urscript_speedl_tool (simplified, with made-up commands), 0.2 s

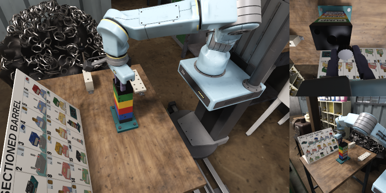R -63 439 493, 0 100 0, 54 0 -84, 28. Base. Camera 667, 5 72 70, 100 -7 0

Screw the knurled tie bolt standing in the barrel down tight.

speedl(in_tool([0.028, 0.005, 0.000, -0.01, 0.00, 2.10]), a=5)
rq_move(189)
set_base([0.000, 0.000, 0.00])
